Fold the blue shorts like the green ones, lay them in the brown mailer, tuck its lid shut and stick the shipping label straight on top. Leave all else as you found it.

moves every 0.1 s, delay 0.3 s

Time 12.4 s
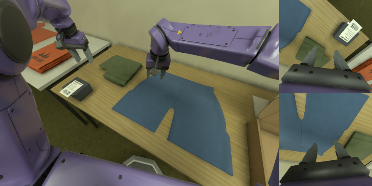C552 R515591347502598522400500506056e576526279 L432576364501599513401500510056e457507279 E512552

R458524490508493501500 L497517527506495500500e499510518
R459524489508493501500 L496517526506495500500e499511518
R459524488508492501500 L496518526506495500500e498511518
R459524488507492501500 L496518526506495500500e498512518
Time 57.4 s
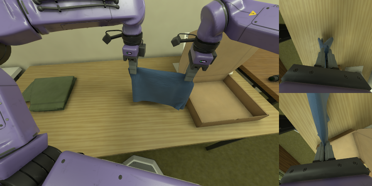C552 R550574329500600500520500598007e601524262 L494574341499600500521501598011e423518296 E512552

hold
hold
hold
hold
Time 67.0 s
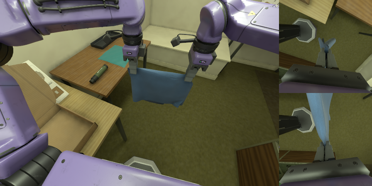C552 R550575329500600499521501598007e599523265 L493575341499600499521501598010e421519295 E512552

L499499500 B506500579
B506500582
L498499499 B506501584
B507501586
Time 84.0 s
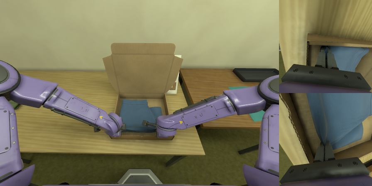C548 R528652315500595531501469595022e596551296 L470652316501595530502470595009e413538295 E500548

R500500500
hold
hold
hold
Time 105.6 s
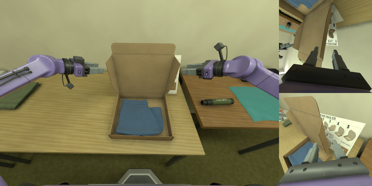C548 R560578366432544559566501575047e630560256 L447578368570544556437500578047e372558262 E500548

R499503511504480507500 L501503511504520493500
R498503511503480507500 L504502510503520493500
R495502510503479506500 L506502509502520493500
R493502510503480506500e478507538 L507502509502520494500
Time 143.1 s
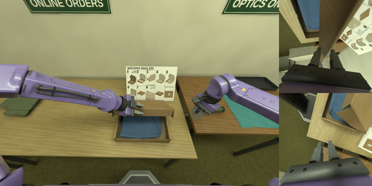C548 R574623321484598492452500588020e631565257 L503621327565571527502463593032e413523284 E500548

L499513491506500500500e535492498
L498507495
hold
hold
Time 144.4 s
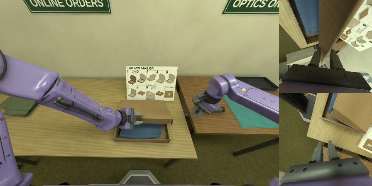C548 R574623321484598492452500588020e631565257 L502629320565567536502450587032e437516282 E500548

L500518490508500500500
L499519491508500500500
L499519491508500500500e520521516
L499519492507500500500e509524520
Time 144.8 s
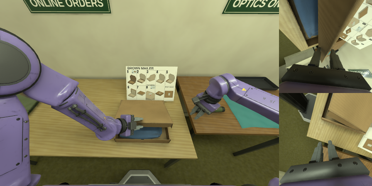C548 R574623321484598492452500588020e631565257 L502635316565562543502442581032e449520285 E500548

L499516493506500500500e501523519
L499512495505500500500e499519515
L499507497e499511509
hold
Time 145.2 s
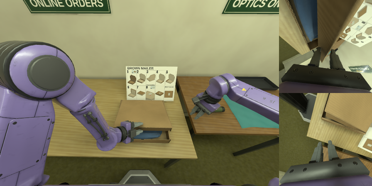C548 R574623321484598492452500588020e631565257 L502643312565557549502433575032e454529292 E500548

hold
hold
hold
L500502500e498503503
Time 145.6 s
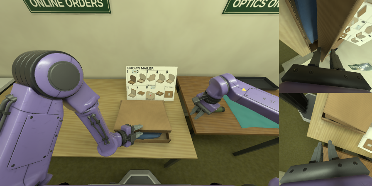C548 R574623321484598492452500588020e631565257 L502645312565556551502431573032e454532294 E500548

L500504499502499500500e497507506
L500506499e497511508
L500507498502500500500e499511507
L500506499502500500500e500510506
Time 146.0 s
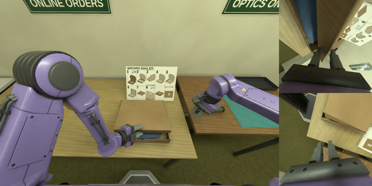C548 R574623321484598492452500588020e631565257 L502646312565556551502431572032e454533295 E500548

L500507499503500500500e501511507
L499506499e501511506
L499506498502500500500e500511506
L499506499502500500500e500511505
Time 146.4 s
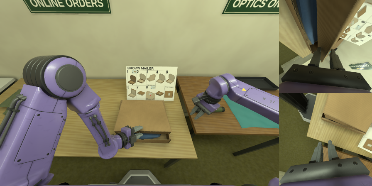C548 R574623321484598492452500588020e631565257 L502648311565554553501429570032e454537298 E500548

L500507498503500500500e500512506
L500506499e501512505
L500507498502500500500e500511506
L500506499502500500500e500511505
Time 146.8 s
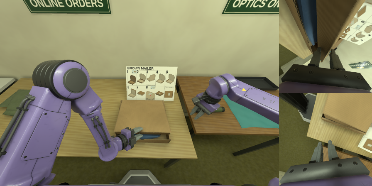C548 R574623321484598492452500588020e631565257 L502650310565552555501426568032e454540300 E500548

L500507499503500500500e499512506
L500506499e500511505
L500506499502500500500e500512504
L500506499502500500500e500511504
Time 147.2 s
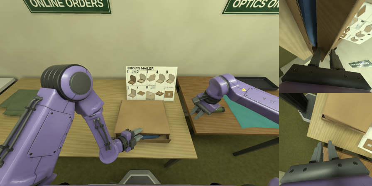C548 R574623321484598492452500588020e631565257 L502652310565551557501425566032e454545302 E500548

L500507499503500500500e499512505
L500506499e499512504
L500507499502500500500e500512504
L500506499502500500500e500512503
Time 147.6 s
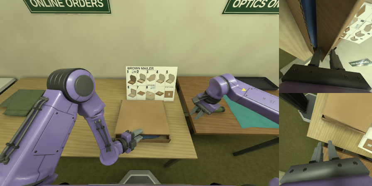C548 R574623321484598492452500588020e631565257 L502655309565549558501423563032e453549303 E500548

L500507499503500500500e500513504
L500506499503500500500e498512504
L499506499e498512503
L499506499502500500500e500512502
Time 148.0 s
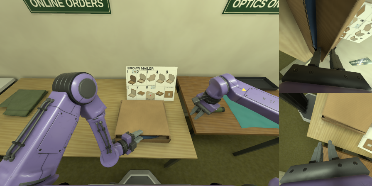C548 R574623321484598492452500588020e631566257 L502657309565547560501420561032e453553305 E500548

L499507499503500500500e497512504
L500507499e494514504
L500506500502499500500e494511504
hold
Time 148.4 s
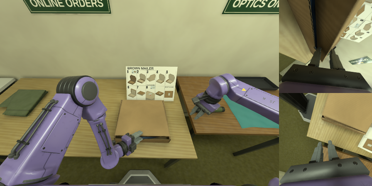C548 R574623321484598492452500588020e631565257 L502659308565545561501419558032e453558306 E500548

hold
L500500500
hold
hold
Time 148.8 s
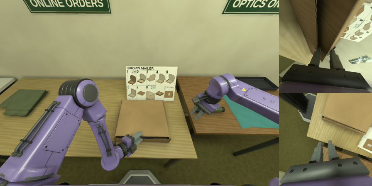C548 R574623321484598492452500588020e631565257 L502661308565544562501418557031e451561307 E500548

hold
R494504499501499498480
R488509498501499497500
R479515497502499495500
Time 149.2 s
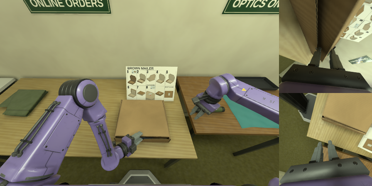C548 R574623321484598492452500588020e631565257 L502661308565544562501418557032e451561307 E500548

R473519497503498494500
R469521496504498494500
R468521495504498494500
R468521495503498495500
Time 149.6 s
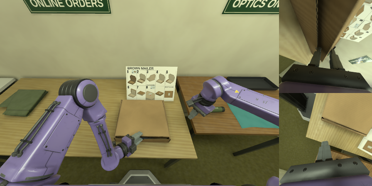C548 R566629320491599494450501587000e629564262 L502661308565544562501418557031e451561307 E500548

R468521495503497496500
R467520495502497497500
R467520495502496497500
R466519495502496498500
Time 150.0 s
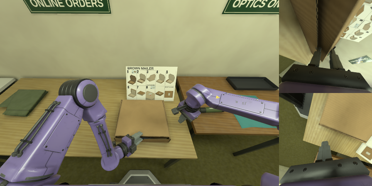C548 R555636318497600498448501585000e624562272 L502661308565544562501418557031e451561307 E500548

R466519495501496499500
R465517494501496500500
R464516495500496501500e476509526
R464515494500495501500e474510525
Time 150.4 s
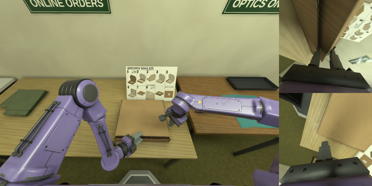C548 R541644316501600500443501582000e615562284 L502661308565544562501418557031e451561307 E500548

R465516494500495501500e472511524
R469520496500496500500e475512521
R475525497500497500500
R485523498
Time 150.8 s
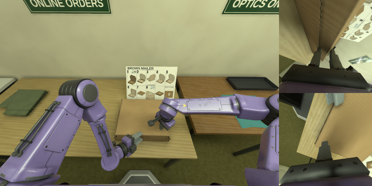C548 R530649314501600500439501579000e606566294 L502661308565544562501418557030e451561307 E500548

hold
hold
hold
R500502501 L500500499
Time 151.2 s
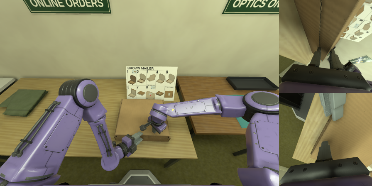C548 R523657313501600499437501578000e599570298 L502661308565544562501418557030e452561307 E500548

R499504502 L500499498
R499506503 L500499496
R500507504500500501500 L500498494
R500505503 L500497492
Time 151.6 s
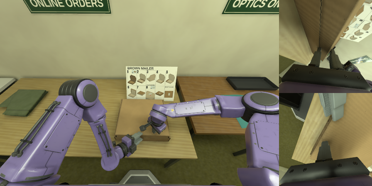C548 R523657314501600500437501578000e599570299 L502661308565544562501418557030e451561307 E500548

R500503501 L500497490
L500497490
L500497490
L500498492
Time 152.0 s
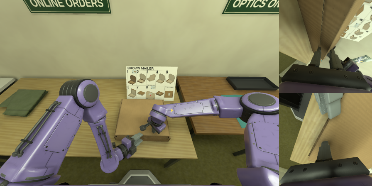C548 R523659315500600500437500578000e599571299 L502660305565544562501418557030e452561307 E500548

L500498493
hold
hold
hold
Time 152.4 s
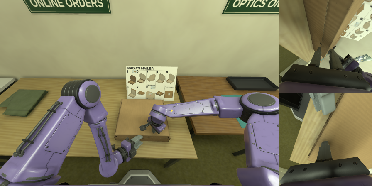C548 R523659315500600500437500578000e599571299 L502659302565544562501418557030e453561307 E500548

hold
R500503500
R500505500
R500507500
R500507500
R500507500501500500500
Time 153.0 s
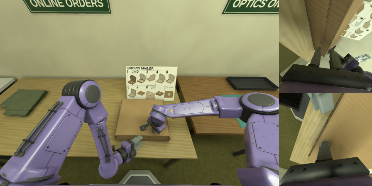C548 R523660315500600500437500578000e598572299 L502659302565544562501418557030e454561307 E500548

R500507500
R500507500
R500508500
R500507500
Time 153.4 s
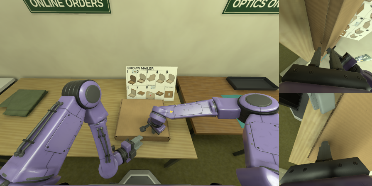C548 R523663314500600500437500578000e598573299 L502659302565544562501418557030e454561307 E500548

R500507500
R500507500
R500508500
R500508500
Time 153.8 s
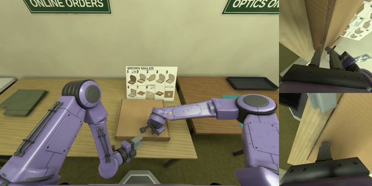C548 R523665314500600500437500578000e598574299 L502659302565544562501418557030e454561307 E500548

R500507500
R500507500
R500507500
R500508500
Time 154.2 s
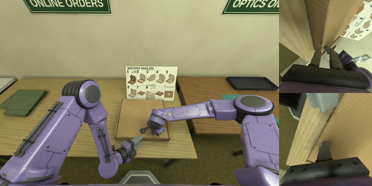C548 R523668314500600500437500578000e597576300 L502659302565544562501418557030e454561307 E500548

R500500501500500500500
hold
hold
hold
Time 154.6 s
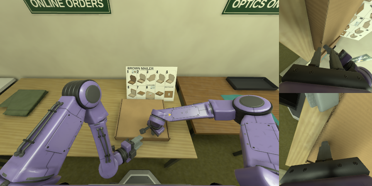C548 R523668315500600501437499578000e597576300 L502659302565544562501418557030e454562307 E500548

hold
hold
R500499500 L500499500500500500504
R501491500 L501494501497500500500
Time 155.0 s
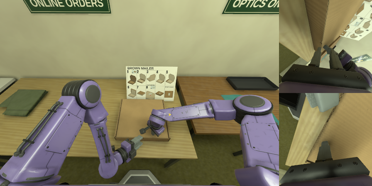C548 R523668315500600501437499578000e597576300 L502659302565544562501418557030e454561307 E500548

R503481499499500500500 L503487501494500500500
R506466499 L507478503491500500500
R511457499 L510473504490500500500
R518454500 L514472508492501500500
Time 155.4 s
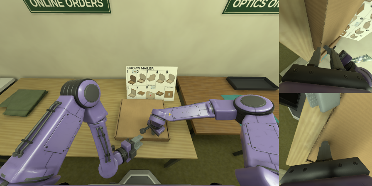C548 R523665314500600501437499578000e598574299 L503657302565546561501420560034e452558306 E500548

R526457500 L517476511496503500500
R534462502499499499500 L519481515499506500500
R540467503499498499500 L521485517501509500500e488484494
R544473504 L522487518502512499500
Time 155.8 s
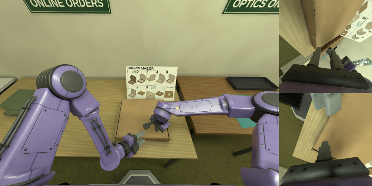C548 R529649314500600500437500578000e606565294 L507647305566552555502426567034e446544303 E500548

R545476504500497500500e533496461 L523490518503513499500
R547479505500497500500 L522491519504513499500
R548480505500496499500 L523492519504513499500
R549481505499497499500 L523493520504513499500
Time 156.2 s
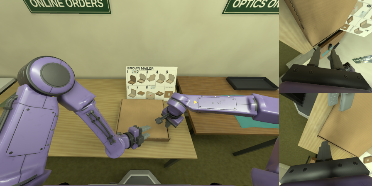C548 R545638316500600500435500576000e618560281 L515642311573550547510425565034e442539301 E500548

R549481506499497499500 L523495521505512499500
R548481507499497499500 L523497522507511499500
R548480507500496499500 L523499523508510498500
R547481507500496499500 L524500522511509496500
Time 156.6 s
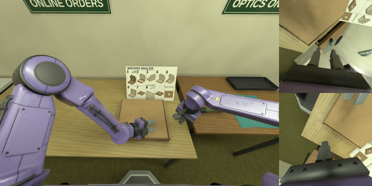C548 R564629318499600500432500573000e627561266 L525640320581546536520420557034e440540301 E500548

R544482508500497499500 L523500522514508495500
R540485508499498499500 L522501520516506494500e507525509
R536486508499498499500 L519501519516505494500e507525508
R532489507500498499500 L518503517516505494500e506528508
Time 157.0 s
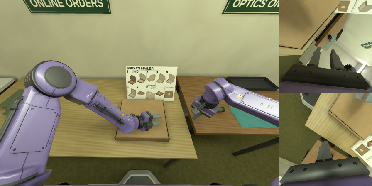C548 R579623320500600500429500570000e631565254 L533640327586539533522413544034e442547304 E500548

R529490507500497499500 L516503516517505494500e508526506
R527492506 L515504515517504493500e507530506
R525492506500498500500 L514504513516503493500e510528504
R520494505 L512504511513502494500e508525503
